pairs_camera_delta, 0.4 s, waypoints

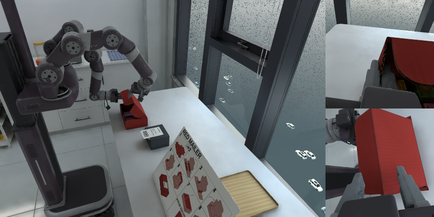R -170 -73 1304, -46 39 80, 89 13 44, 57. L -233 -82 1482, 95 3 30, 23 56 -80, 7. Base. Camera 838, 1 -85 -53

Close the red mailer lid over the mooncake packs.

R: position x=-20 y=+6 z=+41 rotation rx=-1.4 ry=-0.3 rz=+0.8 | L: position x=+0 y=+1 z=+1 rotation rx=-0.4 ry=-0.5 rz=+0.7 grip=-1 | base forward=+0 left=+0 turn_left=+0.0
